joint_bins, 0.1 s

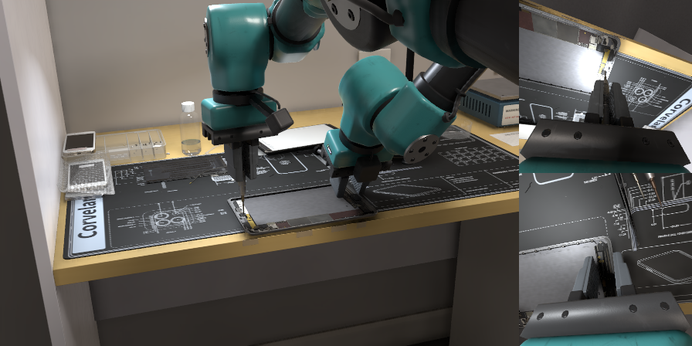R joints -7 64 88 -88 29 100, 809 -116 22, 45 -14 -88, -29 -96 0, 24. L joints -14 75 44 -21 68 -166, 829 65 82, 0 0 -100, 17 99 0, 10. Camera 123 465 393, 80 -48 -37, -53 -85 -4

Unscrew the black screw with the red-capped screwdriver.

128 128 128 128 128 128 1 128 129 126 128 129 165 0
